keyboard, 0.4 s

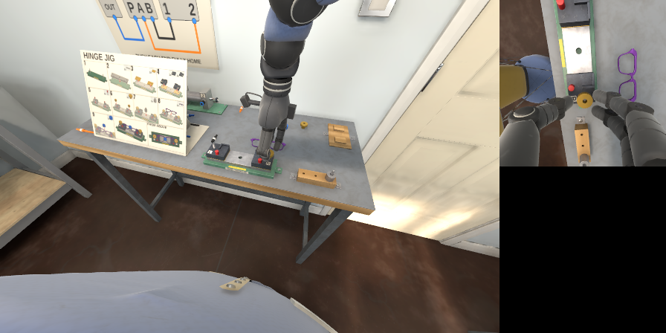R 58 341 371, 0 100 1, 41 -1 91, 32, tips 0 -28 176, 15 27 178, -15 27 178. Base. Camera 426, 0 75 66, 100 0 0

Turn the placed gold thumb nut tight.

> f4 q14
